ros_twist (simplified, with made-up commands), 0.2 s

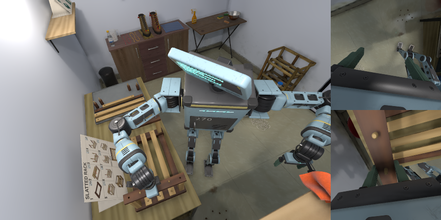R 491 -288 253, -4 8 -100, -90 -45 0, 42. L 261 435 136, 0 0 -100, 0 -100 0, 110. Base. Camera 653 -135 1084, -62 -16 -77, -14 99 -9

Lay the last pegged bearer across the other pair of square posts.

right_twist: {linear: {x: -0.001, y: 0.001, z: -0.035}, angular: {x: 0.00, y: 0.00, z: 0.00}}
right_gripper: {position: 0.032}
left_twist: {linear: {x: 0.000, y: 0.000, z: 0.000}, angular: {x: 0.00, y: 0.00, z: 0.00}}
left_gripper: {position: 0.110}
cmd_vel: {linear: {x: 0.000, y: 0.000}, angular: {z: 0.00}}
